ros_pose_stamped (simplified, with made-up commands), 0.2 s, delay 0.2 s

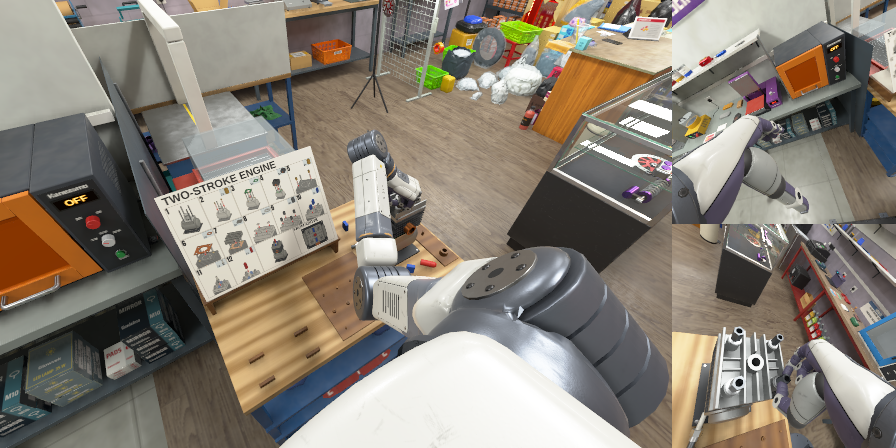R 417 -598 242, 1 -1 -100, -71 -70 0, 1, tips 19 36 106, 18 59 108, 7 45 62, -10 43 56, -22 42 51. L 395 468 513, 0 -17 -98, -100 -1 0, 96, tips 15 12 123, 21 -106 124, 4 -106 125, -13 -107 122, -28 -104 102. Base. Head -44 47. Camera 108 -53 817, 49 -48 -73, -70 -72 0
right_pose: {position: {x: 0.4168, y: -0.5978, z: 0.2415}, orientation: {x: 0.923, y: -0.384, z: 0.004, w: 0.002}}
right_gripper: {position: 0.0010}
right_thumb: {thumb_x: 0.0193, thumb_y: 0.0360, thumb_z: 0.1065}
right_index: {index_x: 0.0181, index_y: 0.0590, index_z: 0.1081}
right_middle: {middle_x: 0.0066, middle_y: 0.0450, middle_z: 0.0623}
right_ring: {ring_x: -0.0101, ring_y: 0.0430, ring_z: 0.0558}
right_little: {little_x: -0.0218, little_y: 0.0419, little_z: 0.0513}
left_pose: {position: {x: 0.3954, y: 0.4685, z: 0.5135}, orientation: {x: 0.706, y: -0.702, z: 0.062, w: 0.061}}
left_gripper: {position: 0.0960}
left_thumb: {thumb_x: 0.0150, thumb_y: 0.0120, thumb_z: 0.1231}
left_index: {index_x: 0.0211, index_y: -0.1056, index_z: 0.1242}
left_middle: {middle_x: 0.0040, middle_y: -0.1062, middle_z: 0.1253}
left_ring: {ring_x: -0.0126, ring_y: -0.1069, ring_z: 0.1215}
left_little: {little_x: -0.0282, little_y: -0.1044, little_z: 0.1022}
base: {forward: 0.0000, left: 0.0000, turn_left: 0.000}
head: {pan: -0.770, tilt: 0.819}

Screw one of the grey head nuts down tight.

right_pose: {position: {x: 0.4188, y: -0.5986, z: 0.2425}, orientation: {x: 0.860, y: -0.510, z: -0.001, w: 0.001}}
right_gripper: {position: 0.0000}
right_thumb: {thumb_x: 0.0219, thumb_y: 0.0647, thumb_z: 0.0824}
right_index: {index_x: 0.0262, index_y: 0.0288, index_z: 0.0816}
right_middle: {middle_x: 0.0066, middle_y: 0.0450, middle_z: 0.0622}
right_ring: {ring_x: -0.0104, ring_y: 0.0425, ring_z: 0.0560}
right_little: {little_x: -0.0212, little_y: 0.0411, little_z: 0.0515}
left_pose: {position: {x: 0.3953, y: 0.4661, z: 0.5143}, orientation: {x: 0.706, y: -0.702, z: 0.062, w: 0.061}}
